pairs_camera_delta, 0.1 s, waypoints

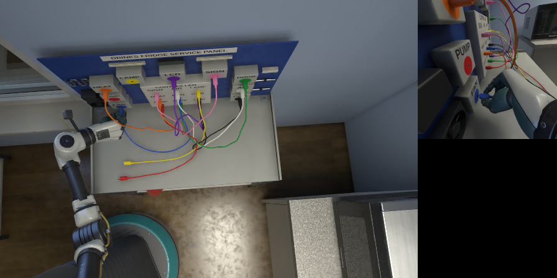R -316 -90 1213, 20 -55 81, 98 7 -19, 1, tips 14 35 124, 16 57 126, 7 45 63, -10 43 56, -22 41 51. Base. Camera 1270, 0 -18 -98

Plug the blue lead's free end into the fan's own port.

position x=+0 y=-1 z=+0 rotation rx=+0.0 ry=+0.0 rz=-0.1 grip=-1 thumb thumb_x=+3 thumb_y=+22 thumb_z=-9 index index_x=+4 index_y=-23 index_z=-10 middle middle_x=+0 middle_y=+0 middle_z=+0 ring ring_x=+0 ring_y=-1 ring_z=+1 little little_x=+1 little_y=-1 little_z=+1 | base forward=+0 left=+0 turn_left=+0.0
